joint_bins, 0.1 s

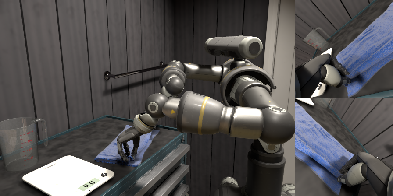R joints 121 -10 -94 94 -118 93 -75, 540 208 988, 0 0 -100, 100 -1 0, 2, tips 12 30 105, 17 45 106, 3 45 106, -11 40 103, -24 42 92. L joints -46 81 74 109 82 -60 11, 547 489 987, 0 0 -100, -100 1 0, 1, tips 13 -30 106, 18 -44 106, 3 -44 106, -11 -41 102, -24 -42 92. Torso joints 176. Camera 308 1177 1353, 24 -94 -23, -97 -24 -2

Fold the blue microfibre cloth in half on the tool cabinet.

128 128 128 128 128 128 128 73 128 124 128 128 132 128 128 131 128 128 130 128 129 130 128 128 128 128 128 128 128 128 68 128 132 128 128 124 128 128 125 128 128 126 127 128 126 128 128
